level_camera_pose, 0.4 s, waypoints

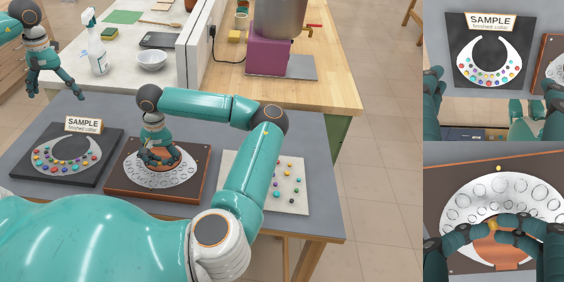R -149 687 653, 0 100 -1, -98 1 20, 6, tips 0 -13 129, 12 12 130, -12 8 130. L -455 526 785, 0 100 0, 99 0 -15, 126, tips 0 75 145, 12 -74 147, -12 -74 147. Base. Camera 757, 0 67 74, 100 0 0
R463672413500600499402501520006t500500500i500500500m500500500 L386632446500600500599500485126t500500500i500500500m500500500 B500500500

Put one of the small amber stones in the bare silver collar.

R456675413500600500402500520004t500501500i500499499m500500499
